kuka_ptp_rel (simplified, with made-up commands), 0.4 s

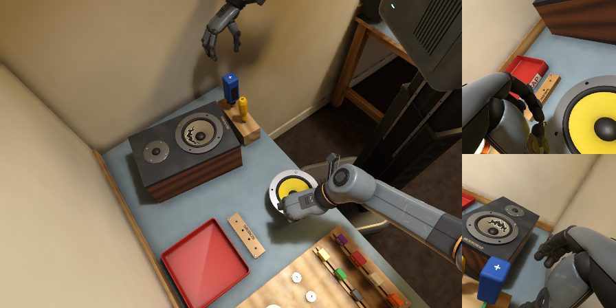R joints -10 39 2 123 52 -64 5, 493 -295 274, 3 25 -97, 96 26 9, 64, tips 17 6 123, 27 87 125, 6 87 125, -16 87 121. L joints 31 73 -94 119 -15 -50 109, 401 219 118, 1 1 -100, -100 2 -1, 0, tips 17 -36 108, 25 -54 109, 6 -44 67, -13 -41 60. Torso joints 861. Base. Camera 558 442 928, -2 -48 -87, -98 19 -9

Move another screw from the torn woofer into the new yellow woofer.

R: PTP_REL {A1 -0.24, A2 -0.02, A3 0.06, A4 0.35, A5 -0.11, A6 -0.01, A7 0.09}
R: GRIP(64.6)
L: PTP_REL {A1 -1.03, A2 -1.13, A3 0.17, A4 -1.94, A5 -1.34, A6 0.64, A7 0.82}
